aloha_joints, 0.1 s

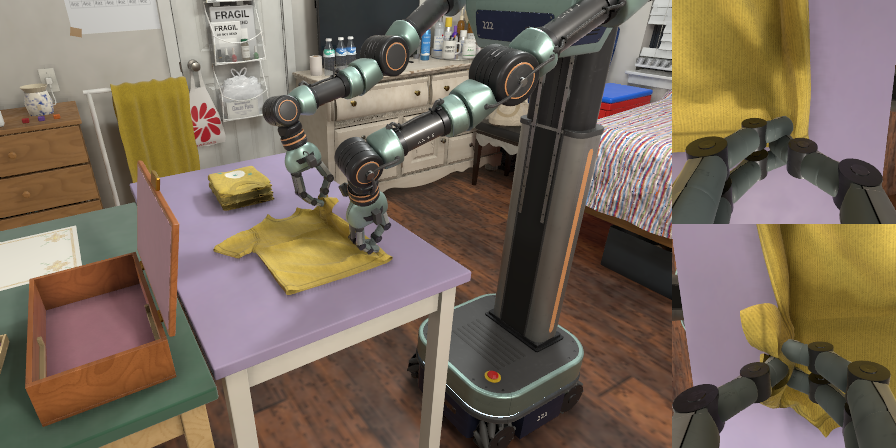R joints 52 -6 28 9 -95 7, 579 -127 75, -28 19 -94, 96 0 -29, 0, tips 0 -5 141, 12 6 145, -12 7 145. L joints 53 -8 18 11 -87 7, 567 91 50, -29 -24 -93, -95 0 30, 0, tips 0 -2 141, 12 -2 144, -12 -1 144. Torso joints 790. Base. Camera 1056 840 563, -42 -78 -46, -87 49 -3
[0.933, -0.143, 0.321, 0.193, -1.524, 0.129, 0.00, 0.000, -0.002, 0.141, 0.012, -0.002, 0.144, -0.012, -0.001, 0.144, 0.899, -0.107, 0.486, 0.153, -1.658, 0.115, 0.00, 0.000, -0.005, 0.141, 0.012, 0.006, 0.145, -0.012, 0.007, 0.145, 0.790, 0.000, 0.000, 0.000]

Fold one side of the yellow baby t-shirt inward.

[0.932, -0.144, 0.323, 0.193, -1.525, 0.129, 0.00, 0.000, 0.005, 0.144, 0.012, -0.006, 0.146, -0.012, -0.006, 0.146, 0.888, -0.108, 0.508, 0.152, -1.669, 0.116, 0.00, 0.000, 0.012, 0.131, 0.012, -0.009, 0.137, -0.012, -0.010, 0.137, 0.790, 0.000, 0.000, 0.000]
